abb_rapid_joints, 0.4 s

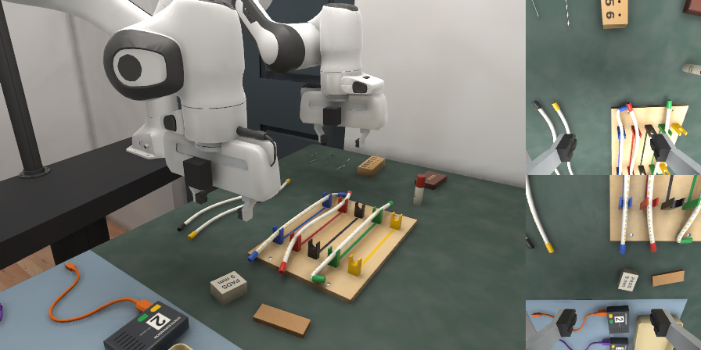R joints -4 31 21 98 -13 52 -60, 711 -199 134, 1 1 -100, 99 -15 1, 80. L joints 2 38 14 86 -12 54 -79, 765 198 133, 7 0 -100, 99 -15 7, 80. Camera 1024 -620 397, -46 80 -38, 87 49 -1
T_ROB_R: MoveAbsJ [-4.4,30.9,21.0,98.3,-13.2,52.5,-59.5], vmax, fine, tool0;
T_ROB_R: g_MoveTo 79.6;
T_ROB_L: MoveAbsJ [2.0,37.9,14.0,86.1,-11.9,53.6,-79.2], vmax, fine, tool0;
T_ROB_L: g_MoveTo 79.6;

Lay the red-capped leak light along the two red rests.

T_ROB_R: MoveAbsJ [-5.2,29.1,21.4,100.0,-12.4,52.9,-60.1], vmax, fine, tool0;
T_ROB_L: MoveAbsJ [1.2,36.2,14.4,87.8,-11.3,54.3,-79.7], vmax, fine, tool0;
T_ROB_L: g_MoveTo 79.7;
